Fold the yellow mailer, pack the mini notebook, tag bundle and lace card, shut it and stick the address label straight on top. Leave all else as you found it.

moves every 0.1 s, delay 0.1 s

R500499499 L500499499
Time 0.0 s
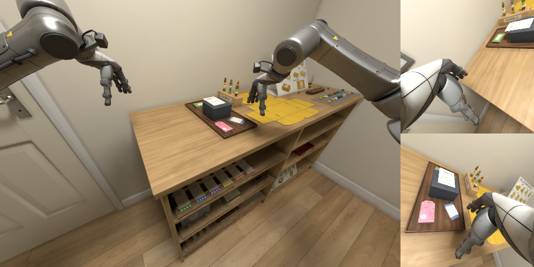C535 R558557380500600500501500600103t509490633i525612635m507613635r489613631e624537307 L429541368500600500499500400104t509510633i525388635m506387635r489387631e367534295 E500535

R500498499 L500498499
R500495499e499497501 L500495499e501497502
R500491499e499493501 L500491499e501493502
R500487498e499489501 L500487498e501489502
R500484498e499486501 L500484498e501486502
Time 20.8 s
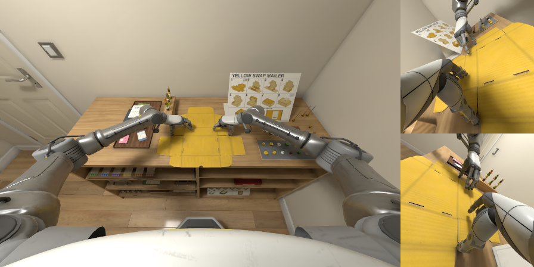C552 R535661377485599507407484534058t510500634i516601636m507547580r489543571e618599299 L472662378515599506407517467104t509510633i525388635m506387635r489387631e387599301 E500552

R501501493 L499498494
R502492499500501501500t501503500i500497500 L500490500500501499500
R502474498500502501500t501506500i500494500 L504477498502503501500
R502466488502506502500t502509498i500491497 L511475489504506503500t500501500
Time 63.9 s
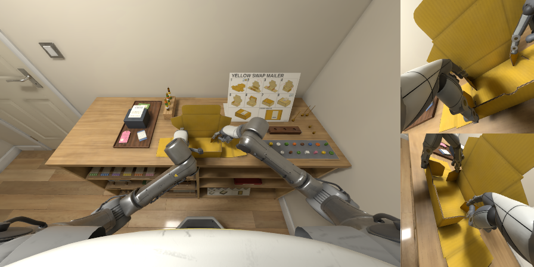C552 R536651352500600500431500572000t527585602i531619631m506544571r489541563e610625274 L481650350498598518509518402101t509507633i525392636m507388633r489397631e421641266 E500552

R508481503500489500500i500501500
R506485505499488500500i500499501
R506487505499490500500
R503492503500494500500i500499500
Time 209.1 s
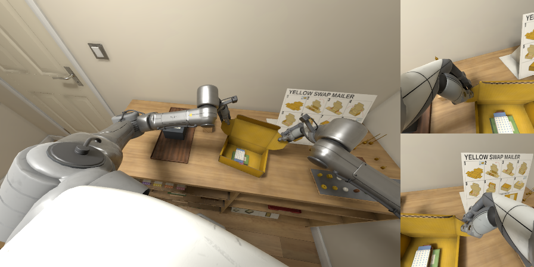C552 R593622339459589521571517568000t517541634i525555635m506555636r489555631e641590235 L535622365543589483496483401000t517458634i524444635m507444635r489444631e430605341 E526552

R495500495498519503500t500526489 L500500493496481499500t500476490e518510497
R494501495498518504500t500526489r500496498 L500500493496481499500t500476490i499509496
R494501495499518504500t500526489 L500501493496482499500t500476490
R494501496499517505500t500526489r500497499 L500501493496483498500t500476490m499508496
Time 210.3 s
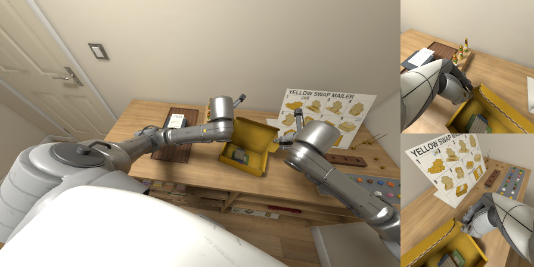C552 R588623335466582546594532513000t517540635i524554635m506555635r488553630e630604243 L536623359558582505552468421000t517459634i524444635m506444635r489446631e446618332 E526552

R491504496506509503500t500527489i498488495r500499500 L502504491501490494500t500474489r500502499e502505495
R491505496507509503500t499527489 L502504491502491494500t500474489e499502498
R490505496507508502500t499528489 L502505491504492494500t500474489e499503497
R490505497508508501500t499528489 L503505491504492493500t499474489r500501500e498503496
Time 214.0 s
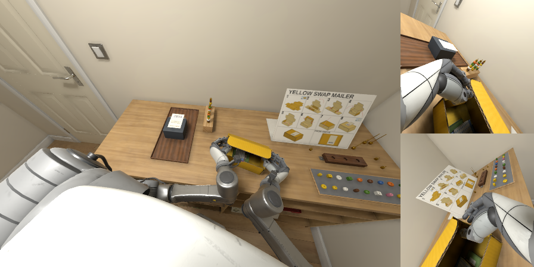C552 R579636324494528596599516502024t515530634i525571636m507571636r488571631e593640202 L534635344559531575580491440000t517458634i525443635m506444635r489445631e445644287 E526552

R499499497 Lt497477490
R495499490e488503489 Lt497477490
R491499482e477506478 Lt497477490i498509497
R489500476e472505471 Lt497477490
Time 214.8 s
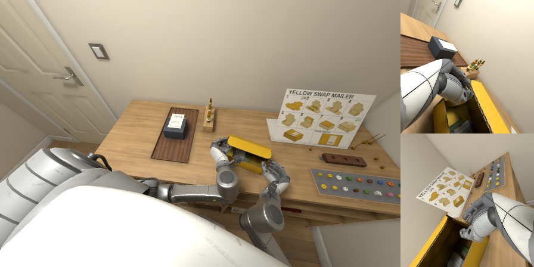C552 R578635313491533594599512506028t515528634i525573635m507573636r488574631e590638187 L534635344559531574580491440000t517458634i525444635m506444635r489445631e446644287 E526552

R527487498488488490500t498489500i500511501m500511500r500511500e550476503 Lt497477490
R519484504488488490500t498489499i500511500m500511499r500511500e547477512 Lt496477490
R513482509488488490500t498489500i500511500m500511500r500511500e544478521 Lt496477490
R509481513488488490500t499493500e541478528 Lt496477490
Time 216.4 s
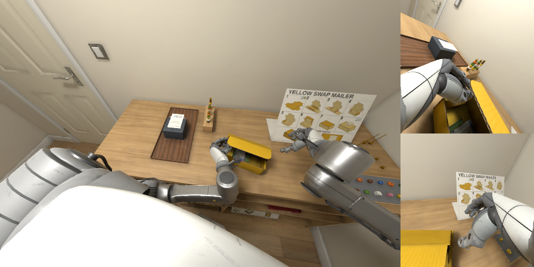C552 R588613327481593532568489573066t512510634i525592636m507592636r488593631e639595234 L534636344559531575580491440000t517458634i525443635m506444635r489445631e444644286 E526552

R473496503488488490500 Lt495477490
R473496503488488490500 Lt495477490
R472496504488488491500 Lt495477490
R471498504489488491500 Lt495477490
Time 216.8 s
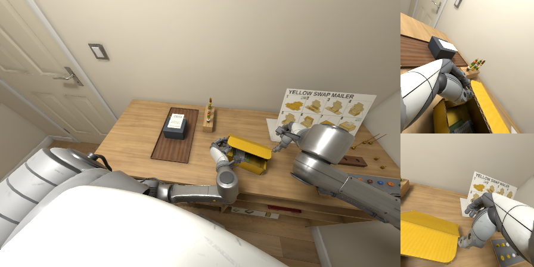C552 R579612328490598515555493583066t512510634i525592636m507592636r488593631e637591247 L534636344559531575580491440000t517458634i525444635m506444635r489445631e444644286 E526552

R469500505490489492500e484487540 Lt496482493i499506498m500507497
R461505507493493495500e476496540 Lt498494498i500502499m500502499r500501500
R455511508e469508537 Lt500501500i500499500m500499500r500499500
R466519506
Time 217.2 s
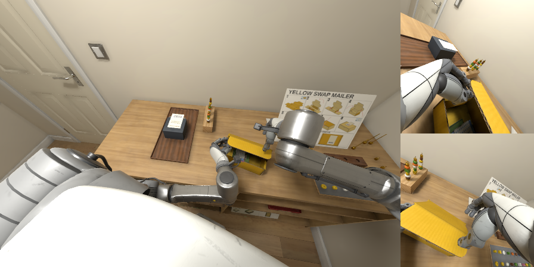C552 R563614330500600500541500591066t512510634i525592636m507592636r488593631e626589268 L534636344559531575580491440000t517459634i525443635m507443635r489445631e444644286 E526552

R483523502 L499500498i500499500m500499500r500499500
R495515499 L497499490t500500499i500499500m500499500r500499500e498502486
L493499481t500502500i500497500m500497500r500497500e495505473
R500500498 L489499475t499507500i500493500m499491499r500494500
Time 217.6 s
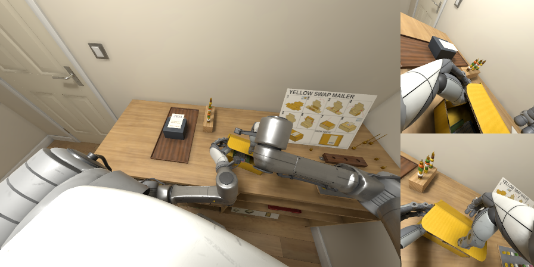C552 R556621331500600499541500591066t512509634i525592636m507592636r488593631e622593269 L533636341559531574580491440003t517460634i525441635m507441636r489442631e443645280 E526552

L485500477500501500500t499509500i500490500m499487499r500486500
L472499496497506502500t499506500m500492500r500490500e466498484
Rt500499499 L460497516495512505500t500497501i500502501m501502501r500503500e447491497
L468496525494516507500i500504501m501504501r500505500e449487517
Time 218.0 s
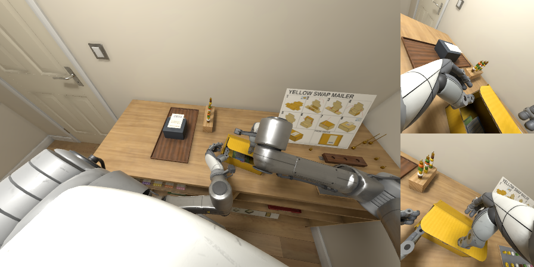C552 R556621332500600500541500591066t512510634i525592636m507592636r488593631e622593269 L526636336561534572578491438021t515468634i525432635m506430635r489430631e436646274 E526552

L486496526494517507500t501494500i500505500m500505500r500505500e465486532
L502496527494516507500t501493500i500506500m500506500r500504500e481486538
L510495528494516508500i500507500m500506500r500505500e489485543
L513496527494516508500t501495500i500507500m500506500r500505500e493483545
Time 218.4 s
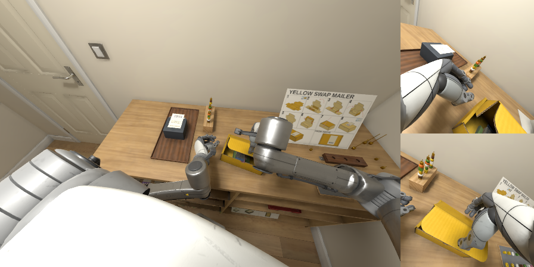C552 R557621332500600500541500591067t512509633i525592636m507592636r488593631e623593269 L520635347573548549559491420006t517461635i525439636m507437636r489438631e419638289 E526552

Rt500501501 L514497526494517508500t501495500i500505499m500506500r500505500e495481545
L517498527494517508500t500497499i500504499m500501499r500504500e498479546
L520499526494516508500t501489496i499507497m500503498e503478547
L526502524493516508500t502480492i497511495m499505497e510477546
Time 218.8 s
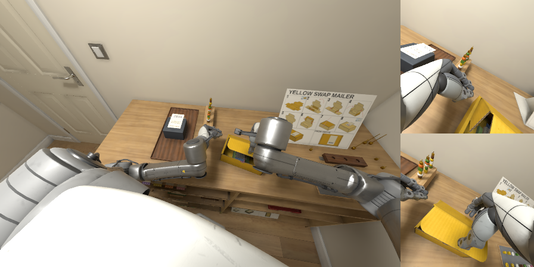C552 R556621331500600500541500591066t512509634i525592636m507592636r488593631e623593269 L526635357576558528542490410000t517456635i525444636m507443636r489443631e418632303 E526552

L531504523493517508500t502480492i497512495m499506498e515477545
L534505522494517508500t501490497i498507498m500502500e519476544
Rt500501500 L534505521494517507500t500500499i499503499m501499501e523475542
L535509518493516508500i499503499e526475538
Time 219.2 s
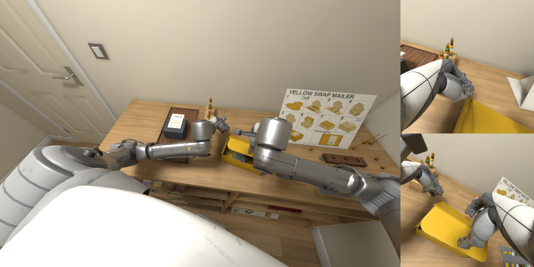C552 R556621331500600500541500591066t512509634i525592636m507592636r488593631e623593269 L540638367572569501517484403000t518453634i526444636m506445634r489444631e425620326 E526552

L535514513493516508500t500499499m500499500e529477533
L536523504494516507500e532484524
L534531495495515507500i499502499e532492515
L523528487496510505500e523499505
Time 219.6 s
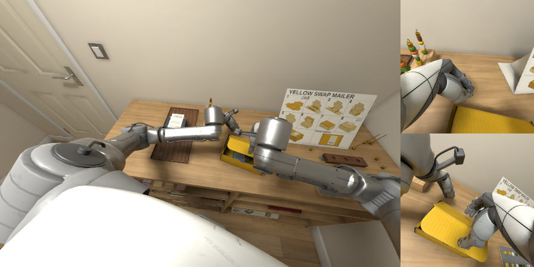C552 R556621331500600500541500591066t512510634i525592636m507592636r488593631e622593269 L553644370564575480498476403000t518455633i526445636m506444634r489444631e434614335 E526552

L509519484498505503500
Rt500501499 L502510488
hold
hold
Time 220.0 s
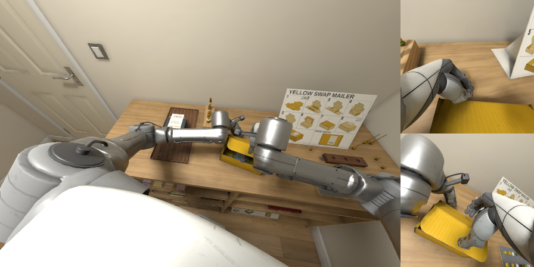C552 R556621331500600500541500591066t512510634i525592636m507592636r488593631e622593269 L558653365557577471490472405000t518455633i525444636m506444634r489444631e439614335 E526552

hold
L500500499
hold
Rt500500501
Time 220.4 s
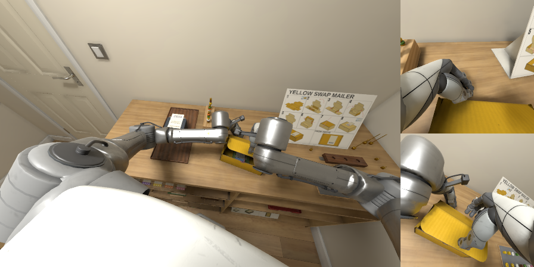C552 R556621331500600500541500591066t512510633i525592636m507592636r488593631e622593269 L558653365557577472490472405000t518455633i525444636m506444634r489444631e440615335 E526552

L501499498
hold
hold
hold
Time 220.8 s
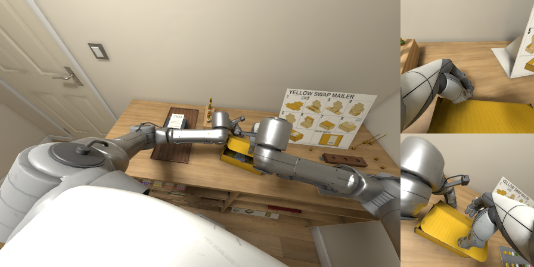C552 R556621331500600500541500591066t512510634i525592636m507592636r488593631e622593269 L559653365557577472490472405000t518455633i525444636m506444634r489444631e440615335 E526552

R502510498
R504520498501499500500
R505524501502498499500
R505523504504499498500
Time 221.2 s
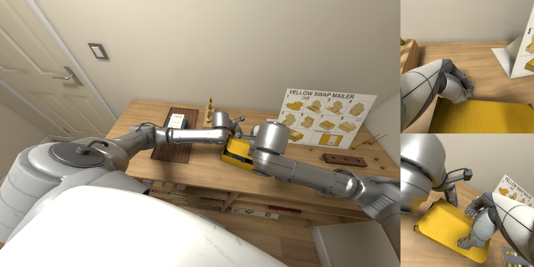C552 R558627331500600500540499592069t511507634i525592636m507592636r488593631e623595265 L559653365557577472490472404000t518455633i525444636m506444635r489444631e440615335 E526552

R504521507507500497500
R504519508509500496500t501505500e501507493
R503516508509500496500t501508500
R502514505509500497500t501509500
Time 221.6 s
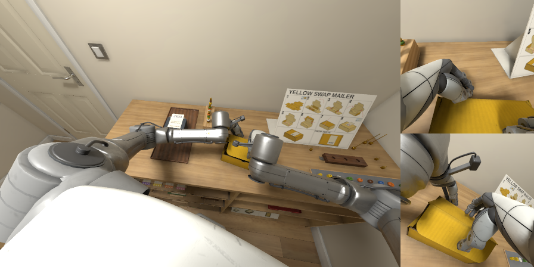C552 R559635335505599510540488591071t511505634i525592636m507592636r488593631e623598263 L559653365557577472490472405000t518454633i525444636m506444635r489444631e440614335 E526552

R499515498507500498500t501509500
R497516493504500499500t501509500
R497513495498500501500t501509500
R499510498493500503500
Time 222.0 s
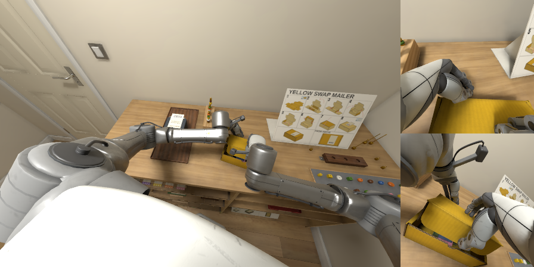C552 R559640334507599515539484590069t512509634i525593635m507595635r488593631e622602260 L559653365557577472490472405000t518454633i525444636m506444635r489444631e440614336 E526552

R500509500489500505500i500499500
R500509500487500506500m499496500e501493505
R499509499485500507500t501508501m499496501
R499509497485500507500t502510500
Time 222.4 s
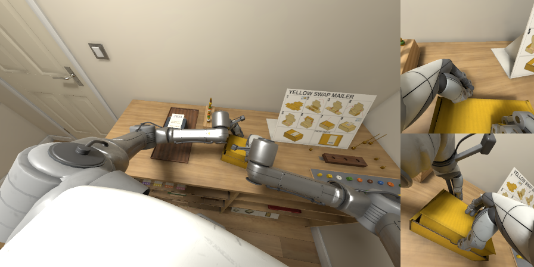C552 R559643334501600502540498592070t511507634i525593635m507595634r488593631e623601261 L559653365557577472490472405000t518454633i525444636m506444635r489444631e440615336 E526552

R498507494486500506500t501508500i500497500m500498501r500497500 Lt500500499
R496504492488500505500t500507499i500495500m500496500r501500500 Lt500499499i500502499
R496502491490500504500t499495500i499500500m500498500
R498501491492499504500t500499500i500498500r500498500 L498495500
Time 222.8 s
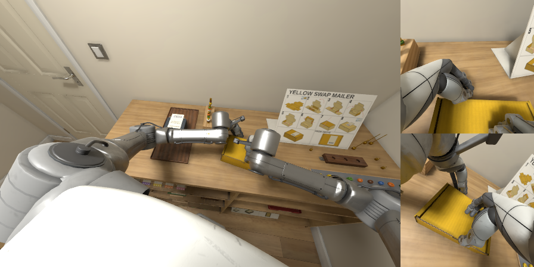C552 R557644331493599485540517590061t513516634i525593635m506592635r489592631e622599263 L559654365557577471490472405000t518455633i526444636m506444635r489444631e440615335 E526552

R505488490494497503500t500503500i500493500m500497500r500494500 L494479506500501501500
R514472487496495502500t501509500i500487500m500493500r500491500e519479495 L489461512499502502500
R524463487498491502500t502511500i500489500m500491500r500489500e528470487 L483454509495504506500
R530467488499488502500t502510500i500489500m500489500r500489500e531468480 L479456502491507511500t500498500i499502499
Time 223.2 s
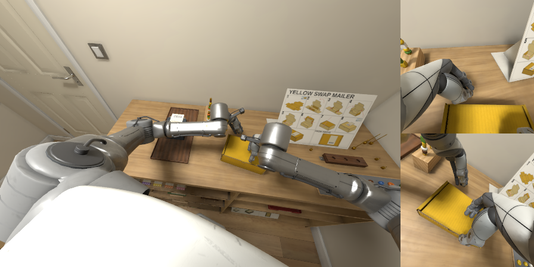C552 R563635326492597479532523592046t514521634i525583635m506586635r489583631e630592259 L554641368554578468489469406000t518455633i526444635m506444635r489444631e437606341 E526552

R529476498499485503500t501508500i500489500m500489500r500489500e526472481 L477458498490509514500
R526487510499484503500t501508500i500489500m500489500r500489500 L478462496490509514500
R523493520499483503500t501508500i500489500m500490500r500489500 L486475498493506509500
R523495524499483503500t501508500i500496500m500490500r500495500
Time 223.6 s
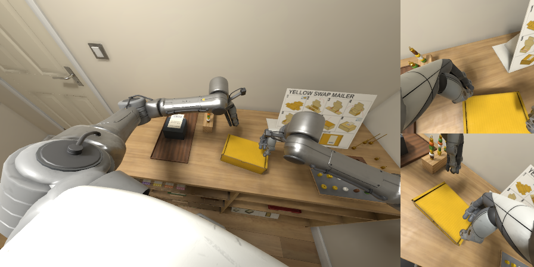C552 R574628330493597476509525596022t515532634i525569635m506572635r489569631e638582253 L545626367536581453485455412000t518455633i525444635m506444635r489444631e436590351 E526552

R523496524499483503500t500502500i500496500m500495500r500496500
R522496521500484503500t500502500i500497500m500496500 L499499499
R513496513501490502500i500499500m500499500
R505498504t501510497i499495498m500497499 Li499503499
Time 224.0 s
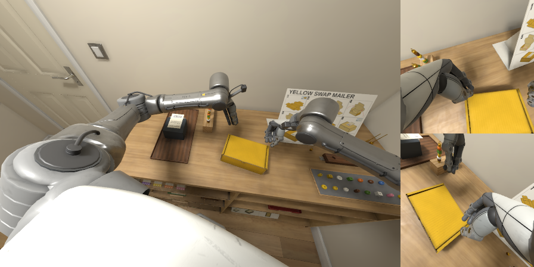C552 R583627338494596473487526596013t516536634i525565635m506565635r489565631e640577253 L545626367535580452485454412000t518455633i525444635m506444635r489444631e436589351 E526552

Rt500501500i500499500m500499500 Lt500498499
Rt500503500i500498500m500499500
Rt500509498i499495499m500497499
Rt499497501i500501500m501500500
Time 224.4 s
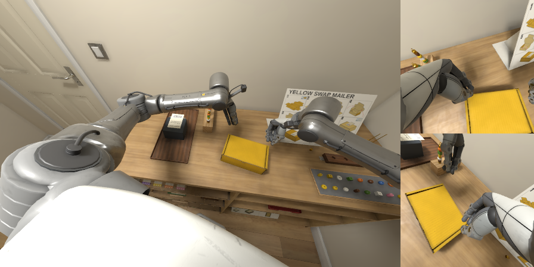C552 R583627338495596474487525596004t517542633i524561635m506563635r489565631e640577253 L545626367535580452485454412000t518455633i525444635m506444635r489444631e436589351 E526552

Rt499495502m500501501
Rt499493502i501504501 L499499500
hold
hold
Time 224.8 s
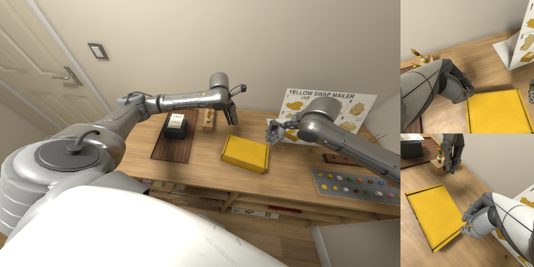C552 R583627338495596474487525596010t516537635i525564635m506564636r489565631e640577253 L545626367535580452485454412000t518455633i525444635m506444635r489444631e436589351 E526552

hold
Lt500499500i500500501m500501500
Lt498509503i501486504m499506494r500504497
Lt495531504i499468504m499514473r500516481
Lt493543502i496455500m500511456r500518458
Lt493541497i493465497m501502459r500507450
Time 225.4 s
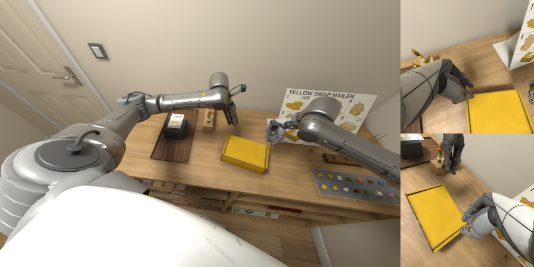C552 R583627338495596474487525596011t516537634i525564635m506564636r489565631e640577253 L545626367535580452485454412009t516466636i526429639m505453624r489452625e436589351 E526552

Lt496528496i495479496r500496464
Li494487496r500494484
Lm500498496r500497495
hold
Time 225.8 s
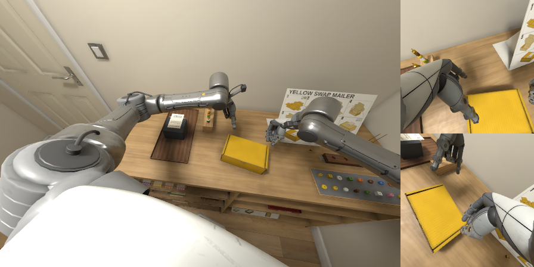C552 R583627338495596474487525596011t516537634i525564635m506564636r489565631e640577253 L545626367535580452485454412069t509509633i519393636m506455583r489458573e436589351 E526552

L493496499499501501500t501495501i500504501
L482490499498502503500t501492501i500508501
L473486500497502505500t502489501i500511501
L470485500496503505500t502490500i500510500
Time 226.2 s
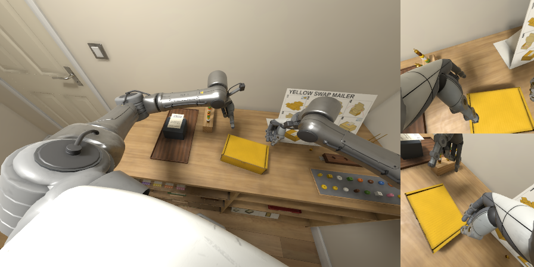C552 R583627338495596474487525596011t516537634i525564635m506564636r489565631e640577253 L541624367533580451485453413066t509505634i516393636m506453581r489456572e433587352 E526552

L470485499496503505500t502491500i500510500
L471484500496503505500t502491500i500510500
L471485500496503505500t502491500i500510500
L471485500496504505500t502491500i500510500
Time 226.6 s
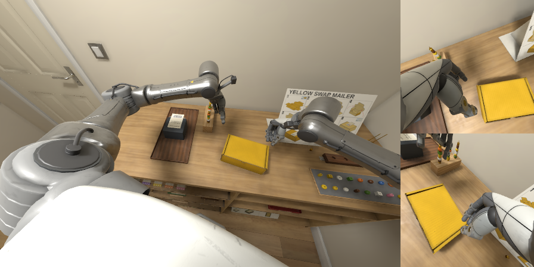C552 R583627338495596474487525596011t516537634i525564635m506564636r489565631e640577253 L527618367525580445486447417044t512491634i516409636m506453581r489456572e423579352 E526552

L470487502496504505500t502491500i500511500e485480501
L470488505496503505500t502491500i500511500
L470491508496503505500t501492500i500506500
L471494511497503505500t501493500i500506500
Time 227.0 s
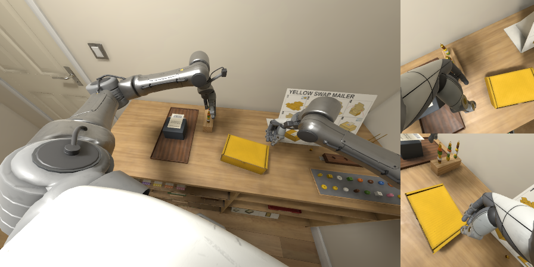C552 R583627338495596474487525596011t516537634i525564635m506564636r489565631e640577253 L514613369516578439486441421026t514480634i516422636m506453580r489456572e416571352 E526552

L472497515497503505500t500501499i500505499
L473500518497502504500t500493498i501514497m500500498r500500498
L474502519498502503500t500499500i499501500m500499500r500500499
L474503519498502504500t500498501m500500501
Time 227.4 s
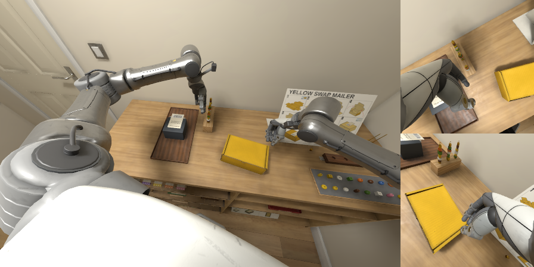C552 R583627338495596474487525596011t516537634i525564635m506564636r489565631e640577253 L502612376510576435486436424016t515474633i517432634m506453579r489456571e411568351 E526552

L475503519498503504500t500500501i500498500m500500501
L475503519498503504500t501490498i502510497m500500498r500500498
L475503519498502504500t500498500i500499500m500499500r500500501
L475503519498502504500m500500501
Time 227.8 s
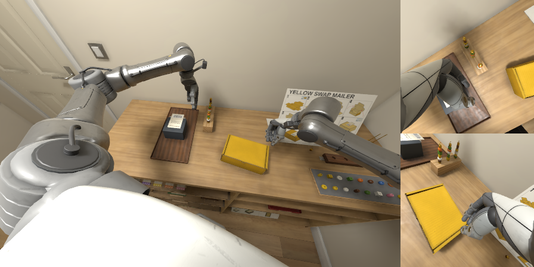C552 R583627338495596474487525596011t516537634i525564635m506564636r489565631e640577253 L491614384503574432487433427010t515469633i518433634m507453579r489456570e410566351 E526552

L474503519498502504500
L475503519498502504500
L476506519498502503500
L478510519498502504500
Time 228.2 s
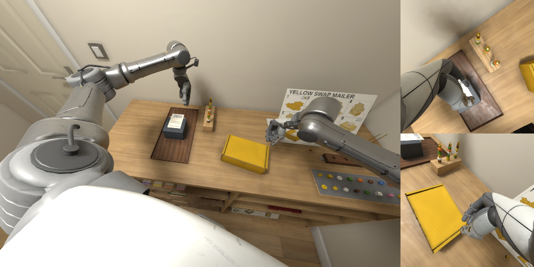C552 R583627338495596474487525596011t516537634i525564635m506564636r489565631e640577253 L480615393497571430489430430016t515472634i517427635m507453581r489456572e411565351 E526552

L480514519498502504500
L484518518499502503500
L487522517499502502500
L489524516499501502500
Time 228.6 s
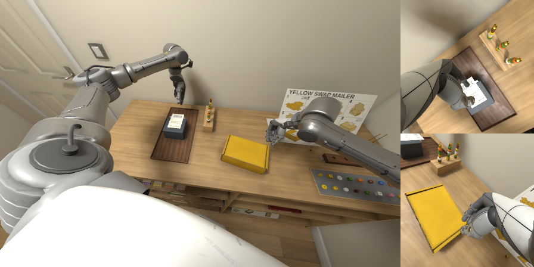C552 R583627338495596474487525596011t516537634i525564635m506564636r489565631e640577253 L472622402493568427490427433016t515472634i517427635m507453581r489456572e416567353 E526552

L491528514499501502500
L493533511500501502500
L496535506
L498534501
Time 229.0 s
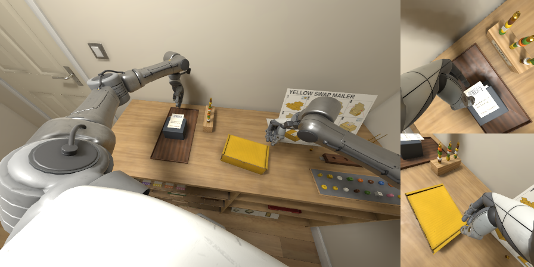C552 R583627338495596474487525596011t516537634i525564635m506564636r489565631e640577253 L468633407490566426490425434016t515472634i517427635m507453581r489456572e421571354 E526552

L500526498
L500512498
hold
hold
